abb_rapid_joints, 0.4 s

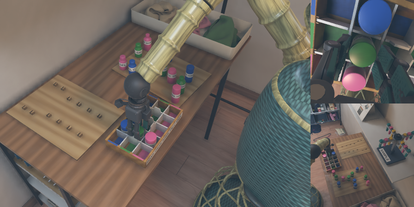R joints 139 -14 56 103 -36 -48 70, 504 296 882, 0 0 -100, 16 -99 0, 48. Torso joints 498. Camera 58 753 1726, 42 -53 -74, -76 -65 3
MoveAbsJ [139.3,-13.6,56.1,103.2,-36.2,-48.4,69.6], vmax, fine, tool0;
g_MoveTo 48.2;
Set_torso [498.1];

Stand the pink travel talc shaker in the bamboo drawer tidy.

MoveAbsJ [140.4,-11.9,56.5,103.7,-35.6,-49.7,68.6], vmax, fine, tool0;
g_MoveTo 60.2;
